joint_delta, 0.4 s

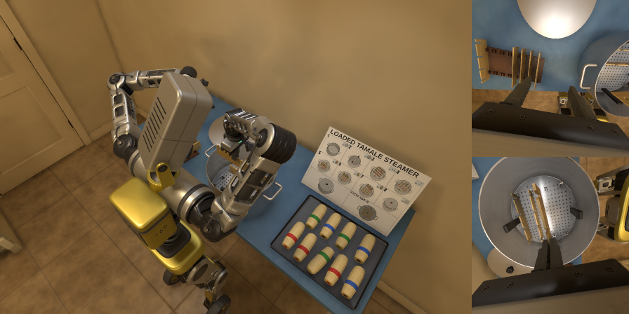R joints 147 13 -127 114 -39 58 -25, 331 -34 265, 0 3 -100, -100 -4 0, 3. L joints 117 59 -97 115 110 -99 46, 373 242 283, 0 0 -100, -19 -98 0, 73. Torso joints 472. Base. Camera -181 -513 1109, 47 43 -77, 66 -75 -2

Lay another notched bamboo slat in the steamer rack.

R437451429557407375585497 L501500500500501499500500 B500500500
